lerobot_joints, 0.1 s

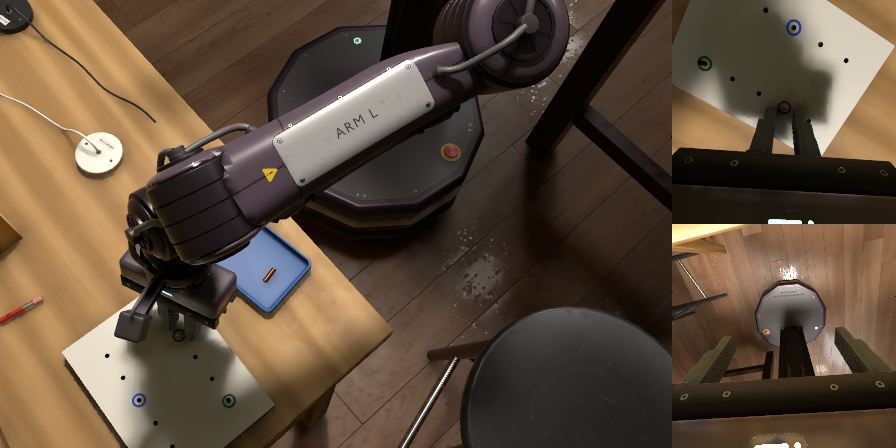R joints 152 7 -116 124 -38 42 -147, 307 24 309, 0 0 -100, 0 -100 0, 110. L joints 56 37 -54 52 -68 -37 -65, 633 371 33, 22 14 -96, 50 -87 -2, 18. Torso joints 787. Camera 631 601 791, -26 -28 -92, -82 57 6
{"right_j1.pos": 152.3, "right_j2.pos": 6.6, "right_j3.pos": -116.2, "right_j4.pos": 123.9, "right_j5.pos": -38.4, "right_j6.pos": 41.7, "right_j7.pos": -147.4, "right_grip.pos": 100, "left_j1.pos": 56.1, "left_j2.pos": 37.3, "left_j3.pos": -53.5, "left_j4.pos": 51.5, "left_j5.pos": -67.7, "left_j6.pos": -37.4, "left_j7.pos": -65.1, "left_grip.pos": 16, "t1.pos": 786.7}

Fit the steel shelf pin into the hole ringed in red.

{"right_j1.pos": 152.3, "right_j2.pos": 6.6, "right_j3.pos": -116.1, "right_j4.pos": 124.0, "right_j5.pos": -38.4, "right_j6.pos": 41.7, "right_j7.pos": -147.4, "right_grip.pos": 100, "left_j1.pos": 56.5, "left_j2.pos": 38.0, "left_j3.pos": -53.0, "left_j4.pos": 53.1, "left_j5.pos": -69.4, "left_j6.pos": -37.8, "left_j7.pos": -63.7, "left_grip.pos": 16, "t1.pos": 786.8}
